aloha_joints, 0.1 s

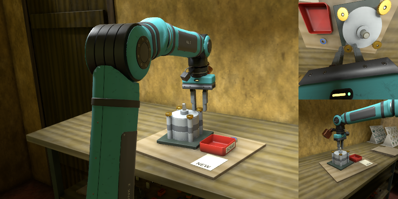R joints -8 11 90 0 79 1, 764 96 126, 0 0 -100, -11 99 0, 30. Camera -375 -445 509, 80 54 -26, 54 -84 -7
[-0.135, 0.195, 1.568, 0.001, 1.376, 0.023, 0.27]

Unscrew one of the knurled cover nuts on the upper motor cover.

[-0.134, 0.195, 1.567, 0.002, 1.378, 0.686, 0.27]
